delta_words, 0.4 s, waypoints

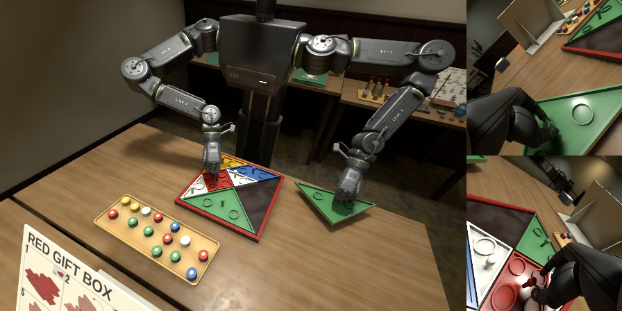R -28 529 554, 0 100 -2, 12 -2 -99, 12, tips 12 23 105, 13 57 106, 5 37 63, -8 34 55, -18 32 50. L 381 525 451, 0 100 0, 52 0 85, 1, tips 13 -29 104, 13 -50 106, 6 -36 56, -8 -33 51, -18 -33 46. Base. Camera 594, 4 63 78, 100 -7 0

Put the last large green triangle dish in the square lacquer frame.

R right 0 close 1t500499500i499501500m500500500r500500500l500500499 L left 82 up 21 away 8 cw 30 close 1t502487495i502513495m500500498r500500498l500500498 B500500500
